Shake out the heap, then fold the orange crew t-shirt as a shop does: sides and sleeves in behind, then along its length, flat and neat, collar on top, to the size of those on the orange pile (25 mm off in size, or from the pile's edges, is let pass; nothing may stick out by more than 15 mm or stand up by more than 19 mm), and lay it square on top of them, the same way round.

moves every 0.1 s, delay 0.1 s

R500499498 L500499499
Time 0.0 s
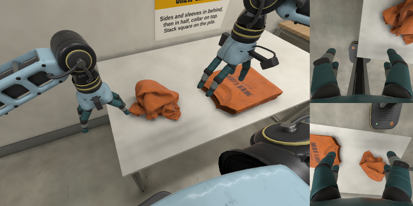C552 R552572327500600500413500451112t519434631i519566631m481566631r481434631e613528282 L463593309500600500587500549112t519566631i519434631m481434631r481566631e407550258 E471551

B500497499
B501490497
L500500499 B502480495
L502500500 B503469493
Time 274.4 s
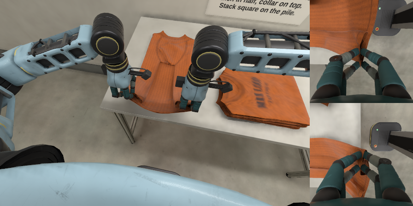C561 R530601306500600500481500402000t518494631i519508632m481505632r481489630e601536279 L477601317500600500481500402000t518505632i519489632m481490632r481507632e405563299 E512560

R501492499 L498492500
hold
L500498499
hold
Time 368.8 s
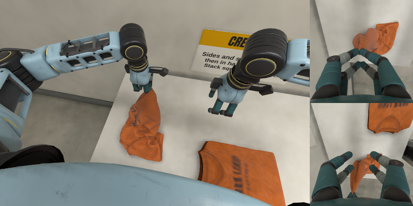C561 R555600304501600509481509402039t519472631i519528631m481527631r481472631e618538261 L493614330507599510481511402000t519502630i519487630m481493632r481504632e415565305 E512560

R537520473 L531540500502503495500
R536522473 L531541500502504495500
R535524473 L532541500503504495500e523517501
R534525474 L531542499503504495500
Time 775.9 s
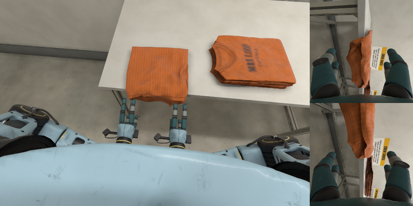C567 R527646299510516598501401516112t518434631i519566631m481566631r481434631e590603255 L476646304509516598501401516112t519567631i519434631m481434631r481566631e410596274 E506566

R500512498 L500513498506501500500
hold
hold
hold
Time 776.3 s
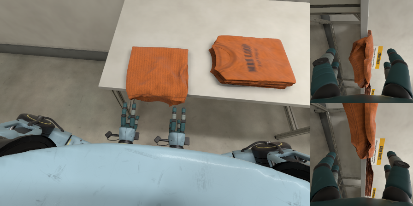C567 R527650299509508599500400508112t518434631i519566631m481566631r481434631e587606252 L476650304509509599501400509112t519567631i519434631m481434631r481566631e412600269 E506566

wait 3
L499499500
L499500500
hold
hold
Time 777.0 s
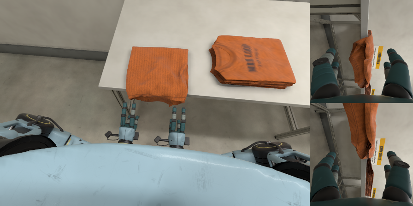C567 R527650299509509599500400509112t518434631i519566631m481566631r481434631e587606251 L476650304510509599501400509112t519567631i519434631m481434631r481566631e412600269 E506566

hold
R502499500t500503500i500496500m500496500r500504500 L502499500t500496500i500504500m500504500r500497499
R503499500t500513500i500488500m500488500r500512500 L504499500t500488500i500513500m500512500r500488499
R504498500i500488500m500488500 L507498501t500488500m500512500r500489500
R505497500t500512500i500489500m500489500r500511500 L509498502t500489500i500512500m500511500r500489500
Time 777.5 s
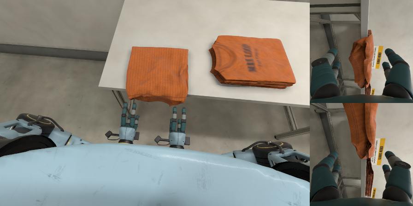C567 R528650299509509599500400509100t518442631i519559631m481559631r481440632e588606252 L476650304510509599501400509101t519559631i519441631m481441632r481559631e412600269 E506566

R506496501t500512500i500489500m500489500r500510500 L511498502t500489500i500512500m500511500r500489500
R507495501t500512500i500489500m500489500r500511500 L512498503t500489500i500512500m500511500r500489500
R506496501t500512500i500489500m500489500r500511500 L511498503t500489500i500512500m500511500r500489500
R506496501t500512500i500489500m500489500r500510500 L511498503500499499500t500489500i500512500m500511500r500489500
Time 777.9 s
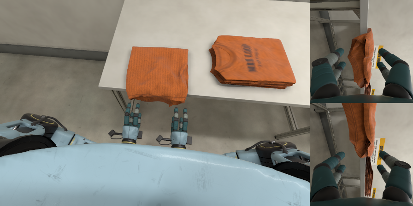C567 R529648299509509599501400509073t518457631i519546631m481546631r481453632e589605252 L480649305509509599501400509074t519545631i519455631m481454632r481547631e414601270 E506566

R506496501t500512500i500489500m500489500r500511500 L510498503t500489500i500512500m500511500r500489500
R506496502t500506500i500489500m500489500r500511500 L510497503t500489500i500512500m500511500r500489500
R505496502t500505500i500490500m500489500r500511500 L510497504500500500500t500495500i500505500m500511500r500489500
R505496502t500503500i500495500m500495500r500505500 L510497505t500495500i500505500m500505500r500495500
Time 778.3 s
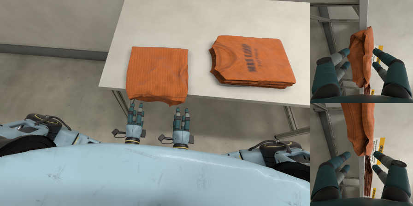C567 R531647300509509599501400509049t518469631i519534632m481534631r481465632e591604252 L483649306509509599500400509047t519532631i519468631m481466632r481534631e417602270 E506566

R505496501i500496500m500496500r500505500 L510498505t500499500i500501500m500501500
R505496501501501500500t500505499i500492498m500493498r500508498 L509498505t500493498i500509498m500507498r500493498
R505496501t500501500i500498499m500498499r500502499 L508498504t500499500i500501500m500502500r500499500
R504496502r500501500 L508497505t500495499i500508499m500509498r500492499
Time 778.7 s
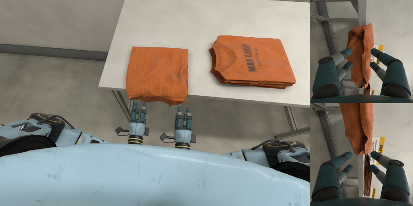C567 R533646301509509599501400509037t518473631i519527631m481527631r481473631e593603252 L486648308509509599500400509038t519527631i519473631m481472631r481528631e419603271 E506566

R504497502 L508497505t500502500i500498500m500499500r500501500
R504497502 L508497505t500501500i500498500r500501500
R504497502 L508497506
R504496503 L508497506
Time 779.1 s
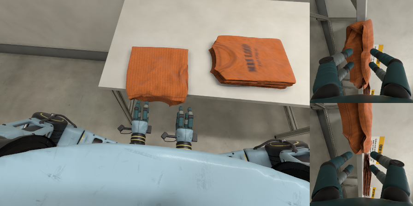C567 R534645302510508599501400508039t518472631i519528631m481528630r481472631e594602252 L489647310509509599500400509038t519527631i519473631m481473631r481527631e421603272 E506566

R503496503 L507497507
R503497503 L507497507
R503497502 L507497508
R503497503 L507497508
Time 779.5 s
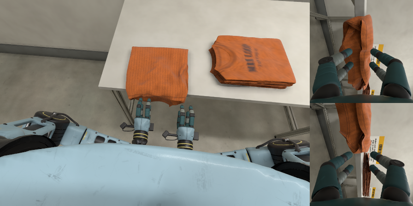C567 R535644303510508599501400508039t518472631i519528631m481528630r481472631e596601252 L491647313509509599500400509039t519528631i519472631m481472631r481528631e422603272 E506566

R503497503 L506497508
R502497504 L505497508
L505498507
R501498502 L504498506
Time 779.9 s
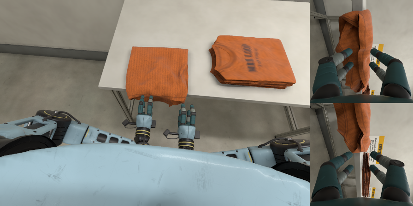C567 R536643304510508599501400508039t518472631i519528631m481528630r481472631e597600253 L493646316509509599500400509039t519528631i519472631m481472631r481528631e423603274 E506566

hold
hold
hold
hold
L500499504
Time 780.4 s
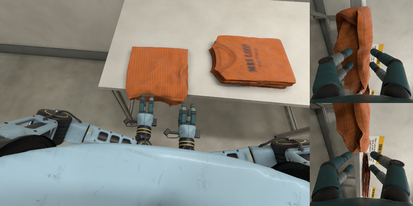C567 R537643305510508599501400508039t518472631i519528631m481528630r481472631e597600253 L494645317509509599500400509039t519528631i519472631m481472631r481528631e424603274 E506566

L500498508
L500497511
L501496511500501500500e500495508
L501494510e499495509
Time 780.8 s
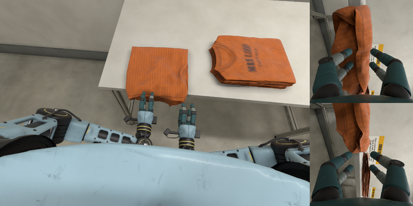C567 R537643305510508599501400508039t518472631i519528631m481528630r481472631e597600253 L494645320509509599500400509039t519528631i519472631m481472631r481528631e424603275 E506566

L501492509
L500490507
L500489505
L500488504
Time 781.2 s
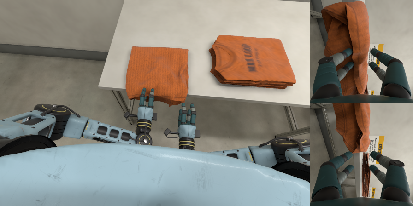C567 R537643305510508599501400508039t518472631i519528631m481528630r481472631e597600253 L495642323510509599500400509040t519528631i519472631m481472631r481528631e423601278 E506566

L500487504
L500486504
L500486504
L500486504
